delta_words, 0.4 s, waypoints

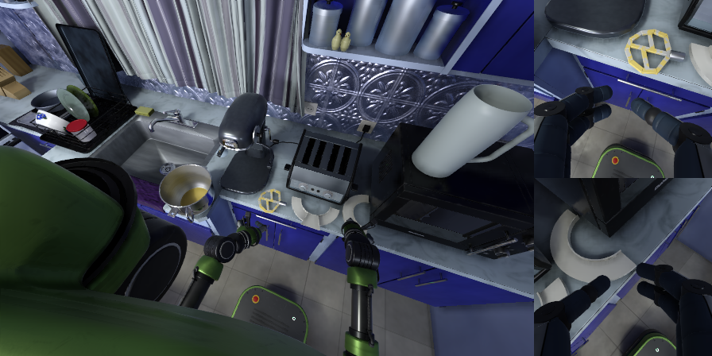R 377 762 274, 60 74 30, 46 -1 -89, 29, tips 0 -23 145, 12 23 146, -12 23 146. L -58 761 311, 5 73 68, 100 1 -9, 20, tips 0 18 143, 12 -20 145, -12 -20 145. Base. Head 23 55. Camera 1787, 0 82 58, 100 0 0

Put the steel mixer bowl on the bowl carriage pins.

R right 3 up 10 away 11 tipaway 2 cw 1 tipright 3 open 5t500496501i500503501m500503501 L left 5 up 10 away 1 tipaway 1 ccw 2 tipright 1 open 13t500508502i500495502m500495502
